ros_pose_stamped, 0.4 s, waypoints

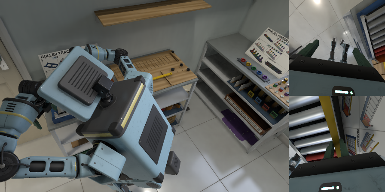R 529 -329 897, -1 0 -100, 70 -71 -1, 19. L 413 129 1066, 0 0 -100, 0 -100 0, 110. Base. Camera -164 510 1880, 16 -64 -75, -95 -31 7
right_pose: {position: {x: 0.5285, y: -0.3290, z: 0.8971}, orientation: {x: -0.926, y: -0.378, z: 0.002, w: 0.002}}
right_gripper: {position: 0.0190}
left_pose: {position: {x: 0.4131, y: 0.1289, z: 1.0656}, orientation: {x: 1.000, y: 0.001, z: 0.000, w: 0.000}}
left_gripper: {position: 0.1100}
base: {forward: 0.0000, left: 0.0000, turn_left: 0.000}

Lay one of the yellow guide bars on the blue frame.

right_pose: {position: {x: 0.5419, y: -0.3189, z: 0.8964}, orientation: {x: -0.926, y: -0.378, z: -0.001, w: 0.001}}
right_gripper: {position: 0.0096}
left_pose: {position: {x: 0.4128, y: 0.1287, z: 1.0657}, orientation: {x: 1.000, y: 0.001, z: 0.000, w: 0.000}}
